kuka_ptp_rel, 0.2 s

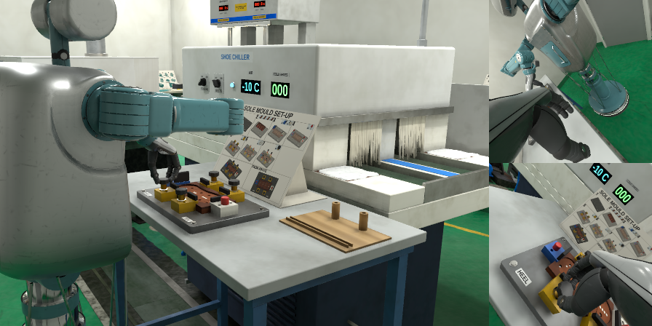R joints 91 1 -95 113 49 -104 114, 393 56 85, -1 0 -100, 100 -9 -1, 25, tips 15 26 124, 24 67 125, 6 66 125. L joints 89 70 -75 77 122 -106 -101, 419 423 152, 0 0 -100, 43 90 0, 64, tips 15 -7 124, 21 -87 126, 4 -86 125. Torso joints 294. Base. Camera -454 -997 442, 74 64 -23, 66 -75 1

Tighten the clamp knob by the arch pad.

R: PTP_REL {A1 0.72, A2 -1.87, A3 -0.29, A4 -1.90, A5 2.70, A6 -2.54, A7 5.92}
R: GRIP(27.2)
R: SET_thumb({thumb_x 0.0, thumb_y -1.7, thumb_z 0.1})
R: SET_index({index_x 0.0, index_y 1.6, index_z 0.1})
R: SET_middle({middle_x 0.1, middle_y 2.6, middle_z 0.2})
L: PTP_REL {A1 0.11, A2 0.05, A3 0.06, A4 0.28, A5 0.04, A6 0.01, A7 0.28}
L: GRIP(64.6)
